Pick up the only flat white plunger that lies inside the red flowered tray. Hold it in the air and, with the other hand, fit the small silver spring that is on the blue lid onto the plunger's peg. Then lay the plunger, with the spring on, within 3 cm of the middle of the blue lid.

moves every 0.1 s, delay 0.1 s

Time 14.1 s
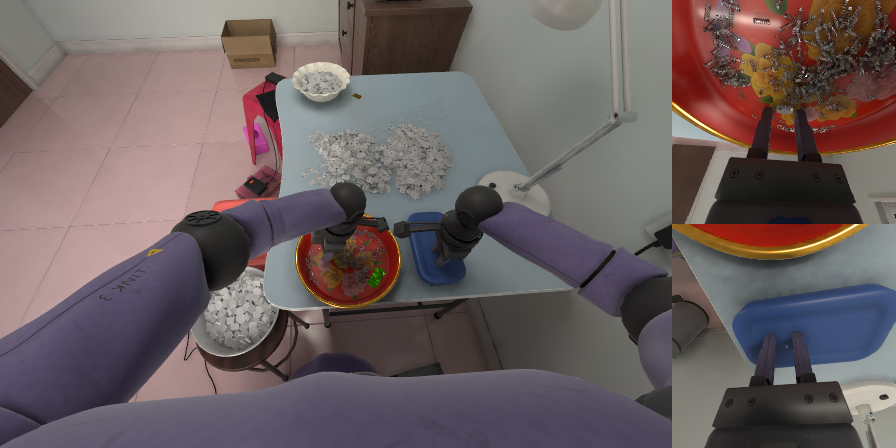C559 R553630308499600500494500600019e582566263 L493634314478597498507500400025e466565280

hold
hold
hold
hold
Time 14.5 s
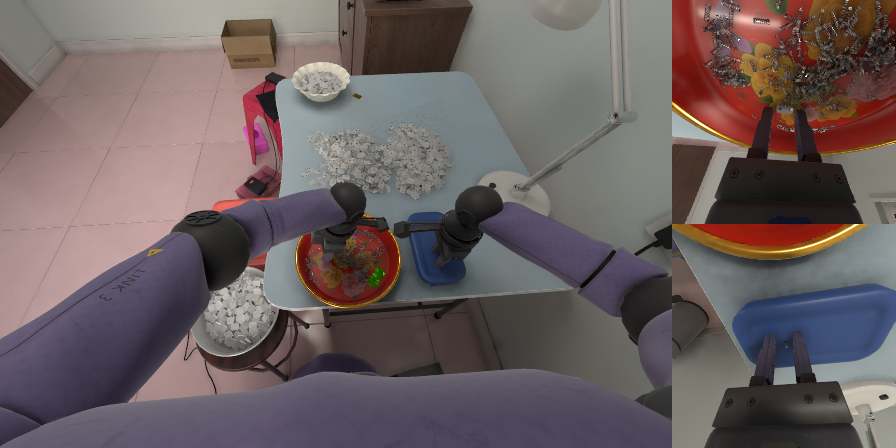C559 R553630308499600500494500600019e582566263 L493634314478597498507500400025e466565280

hold
R499502499500500500493 L499503499500499500493
hold
hold
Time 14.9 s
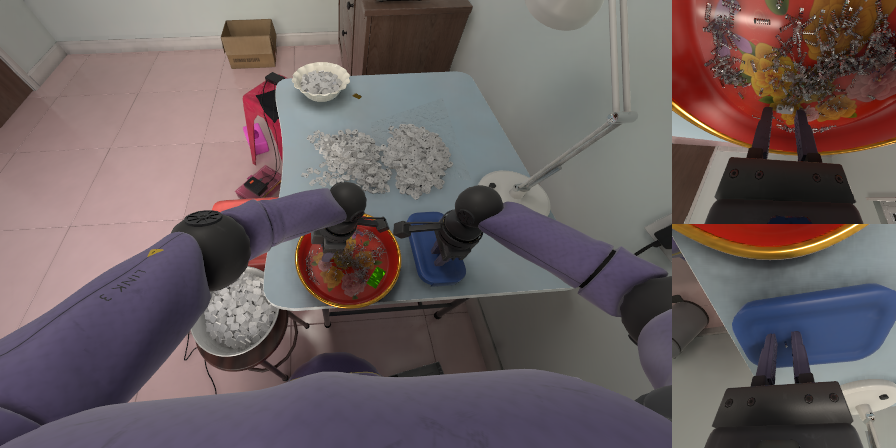C559 R553630308499600500494500600013e582566263 L493634314478597498508500400019e466565280

R500502499500500500495 L499503498500500500493
hold
R499502499500500500497 L499503497500500500493
L499503497500500499504
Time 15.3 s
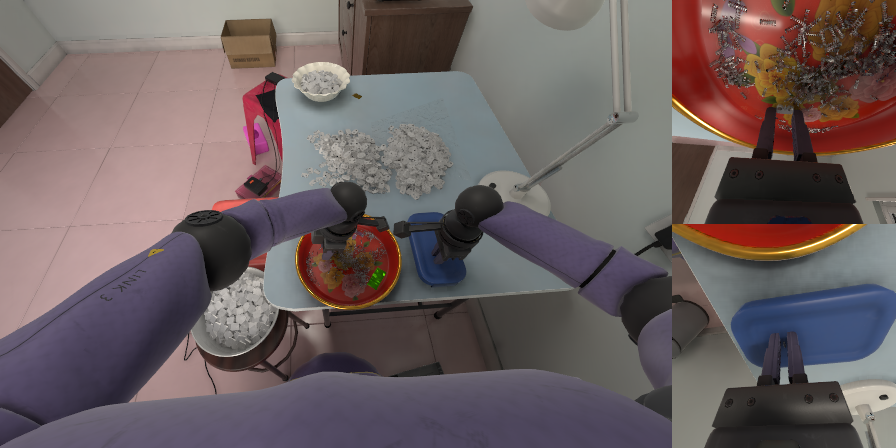C559 R553630308499600500494500600002e582566263 L493634314477597499508500400018e466565280

R499502498500500500497
hold
hold
R499502498500500500504
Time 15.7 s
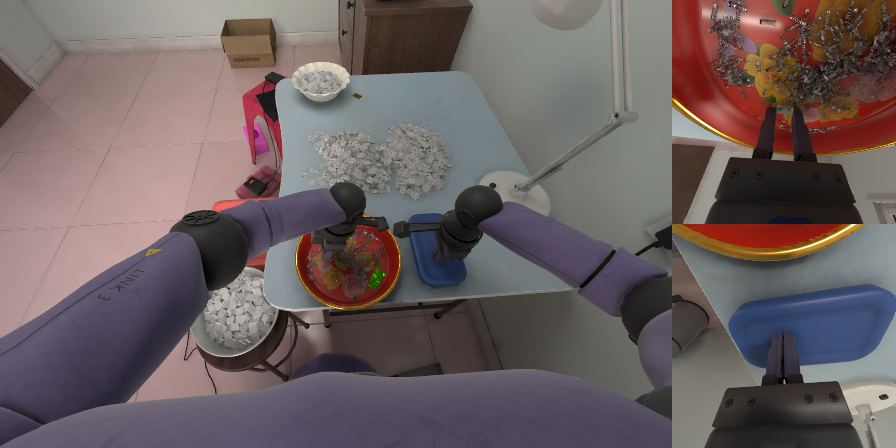C559 R553630308500600500494500600001e582566263 L493634313478598499508500400018e465565280

R499502498500500500490
hold
R500502498500500500504
hold
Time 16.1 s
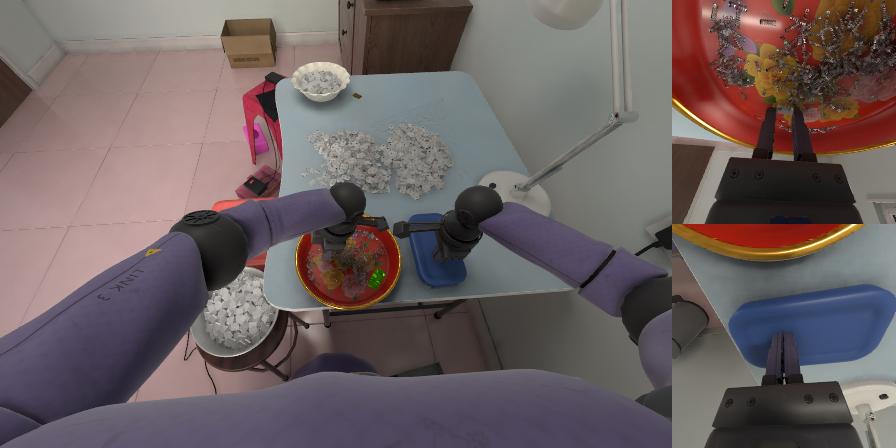C559 R553630308500600500494500600001e582566263 L493634313478598499508500400018e465565280

hold
hold
hold
hold
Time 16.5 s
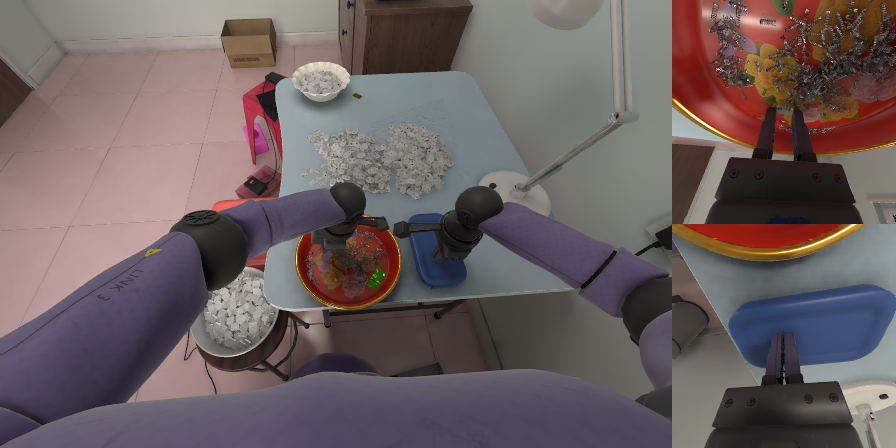C559 R553630308500600500494500600002e582566263 L493634313478598499508500400018e466565280

hold
hold
hold
hold
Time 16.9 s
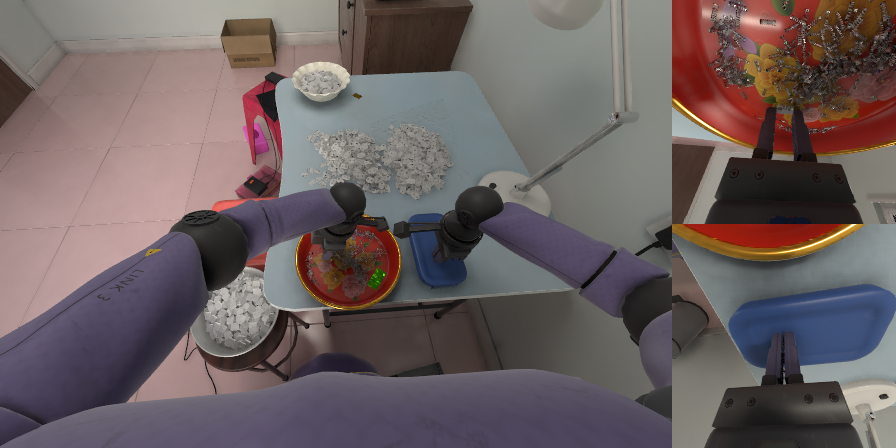C559 R553630308500600500494500600002e582566263 L493634313478598499508500400018e466565280

hold
hold
hold
hold
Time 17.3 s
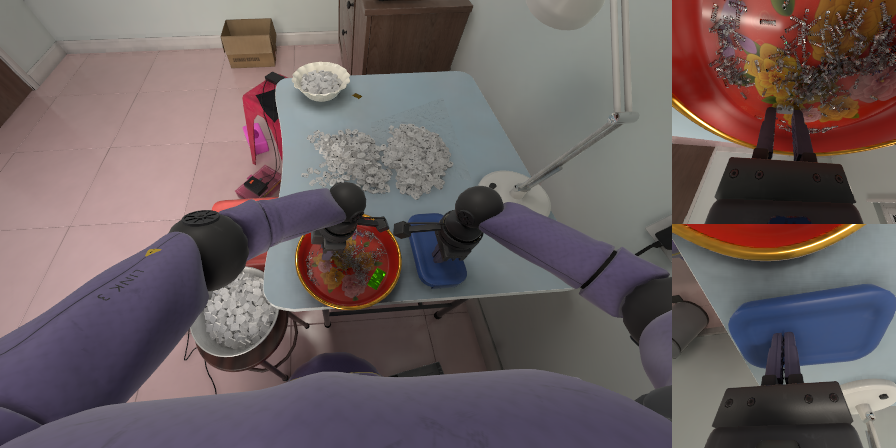C559 R553630308500600500494500600002e582566263 L493634313478598499508500400018e466565280

hold
hold
hold
hold
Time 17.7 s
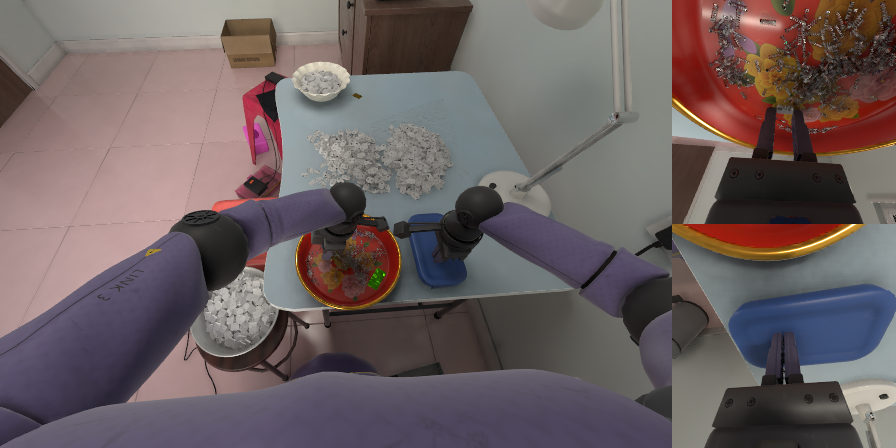C559 R553630308500600500494500600002e582566263 L493634313478598499508500400018e466565280

hold
R499497499 L499497497
R499491498 L499492497
R497485499500500505500 L500486498500501495500
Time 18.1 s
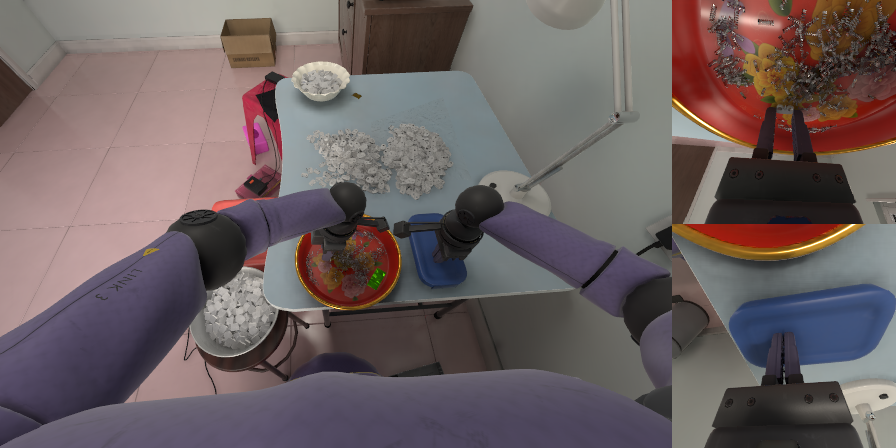C559 R553629307500600500494500600002e583565262 L493633313478598498508500400018e464564280

R494482499500500511500 L501483498500501490500
R492481499500501514500 L501481498500501486500
R491479499500501516500 L503479498500501483500
R489477500500501518500 L504479499500501482500e473493500
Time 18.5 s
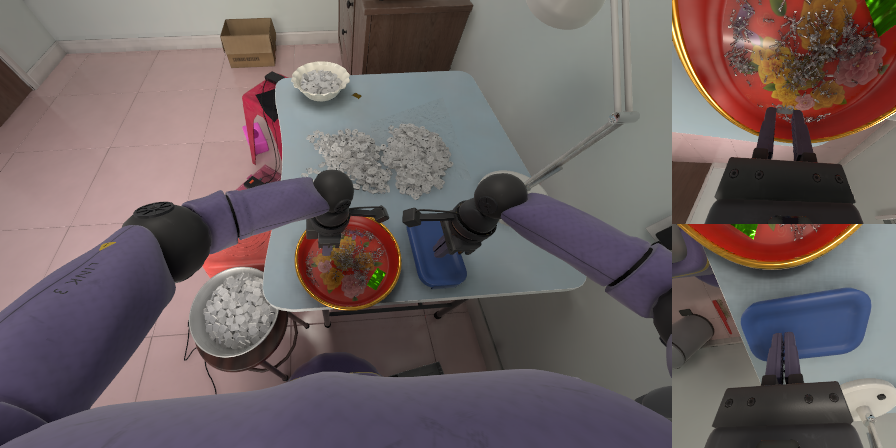C559 R550621307480598500495499600002e587561260 L495625312498600499506499400018e452562281

R488477500500501518500 L504479499500500482500
R487477500500501518500 L504479498501500482500
R485477500500500518500 L504479498501501481500
R484478500500500518500 L505479498500501482500
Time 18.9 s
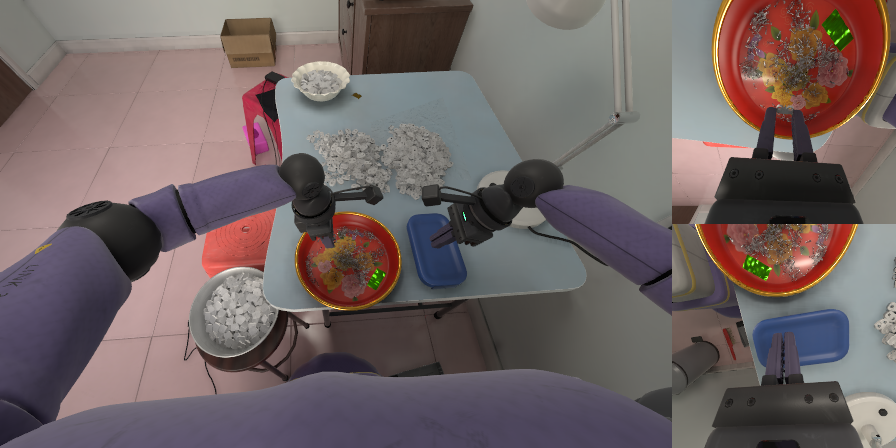C559 R544610308454589500496498600002e590558258 L497616312525597500505499400018e440561279

R484478500500501518500 L505480497500501482500
R484478501500501518500 L506481497501501482500
R483479501500501518500 L506481498501501482500
R482480500500501518500 L506482498500501482500
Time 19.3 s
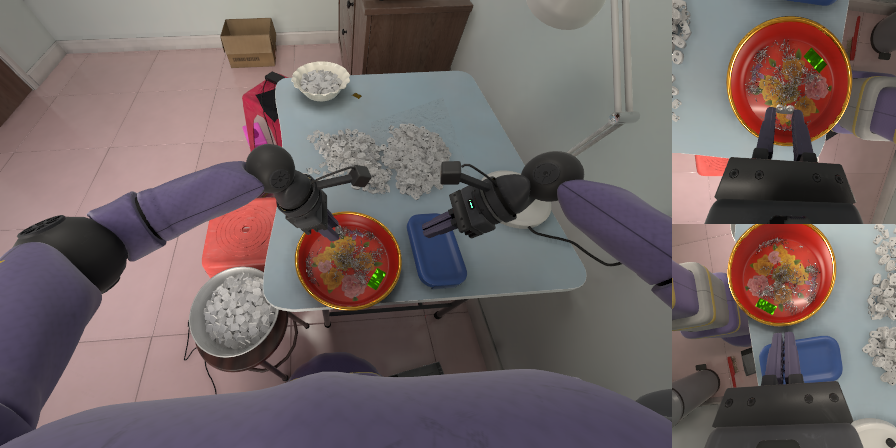C559 R537601309432573500498498600002e590559256 L500607312550586500503498400018e433562275

R482481500500500518500 L507483498500501482500
R482481500500500518500 L508483497501501482500
R481482500499501518500 L508484497501501482500
R481483500500501518500 L508485497500501482500
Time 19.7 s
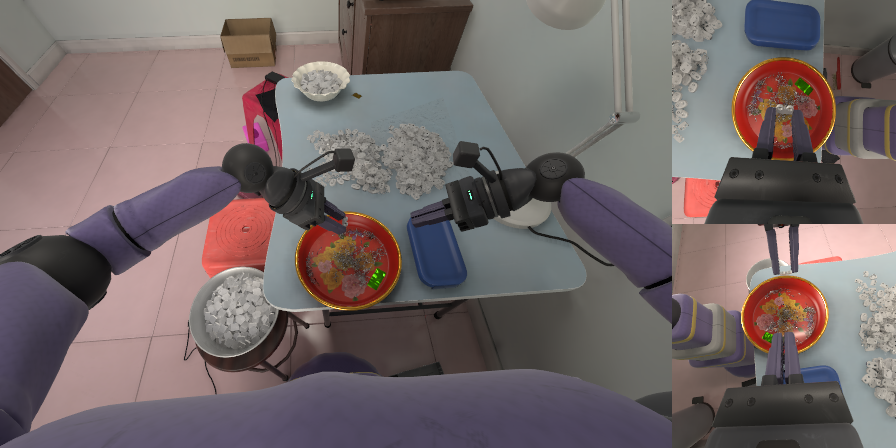C559 R530593309414552501500499600002e588562256 L504600311572570500501499400018e430564271

R482485500500501518500 L508487498500501482500
R482486500500501518500 L509488498501501482500
R482487500500501518500 L510489498501501482500
R483488500500501518500 L510491498500501482500
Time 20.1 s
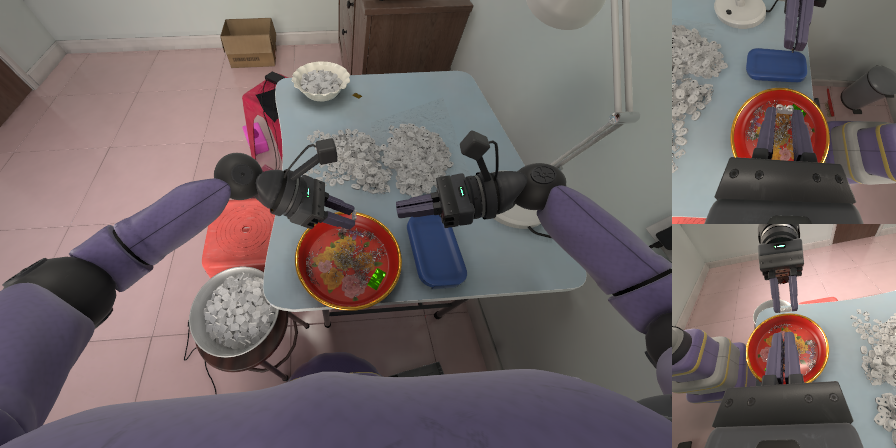C559 R522587310404527502501499600002e584568255 L508595311588548499499499400018e431569267

R484490500500501517500 L511493498500501482500
R486492500500500515500 L509495498501500485500
R489494499500500512500 L507496498501500488500
R492496499500501508500 L506498498500500492500
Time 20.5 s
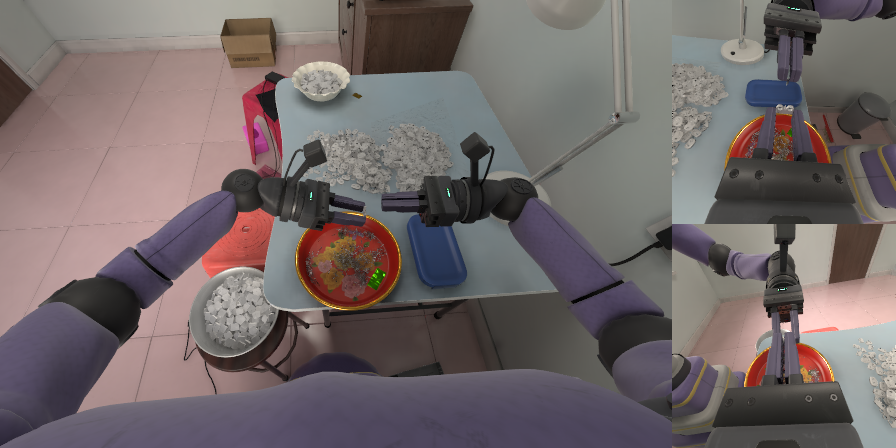C559 R516584310400504502502500600002e578575255 L512592311596527498498500400018e436575264

R494498499500501504500 L504499498500500495500
R495499499500500502500 L503499498
R496499499 L502499498
L501500499
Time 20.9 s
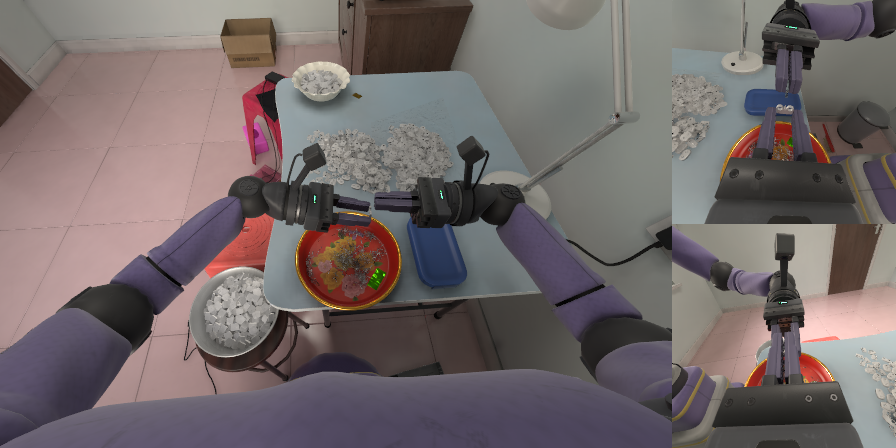C559 R514583311400499503503500600002e576576255 L514592310597522498498500400018e437576263

R499499498
hold
L500499498
hold
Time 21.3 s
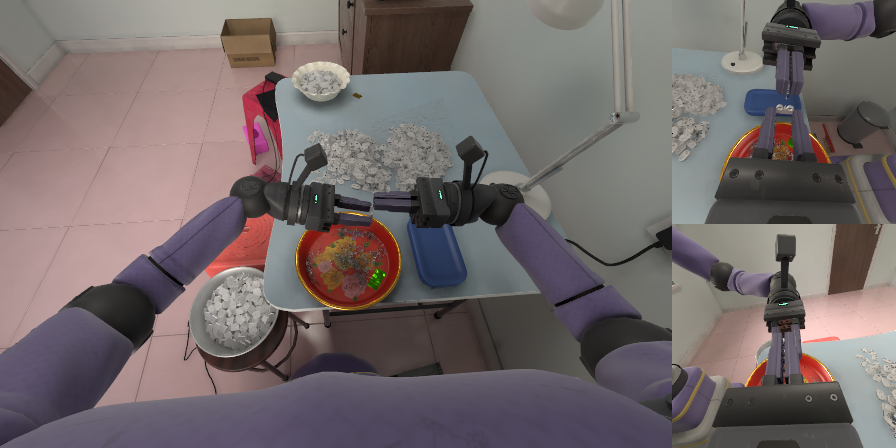C559 R514583310400499503503500600002e576576255 L514592310597522498498500400018e438576264

hold
L499499499
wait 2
R498501499
R498502499
R499502499
